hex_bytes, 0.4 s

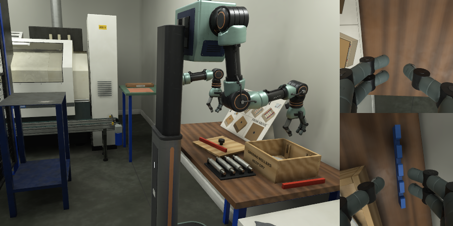R 634 393 1239, 20 96 20, 96 -23 16, 30, tips 0 -24 145, 12 23 146, -12 23 146. L 304 388 1661, 0 100 0, -95 0 -30, 18, tips 0 18 145, 12 -17 147, -12 -17 147. Base. Camera 525, 1 24 97, 100 -3 0

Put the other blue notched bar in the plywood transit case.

7248E8A5AA9764E802C3E8008008008008008008008008008018057FE800800800DB8800800800800800800800800800800800800
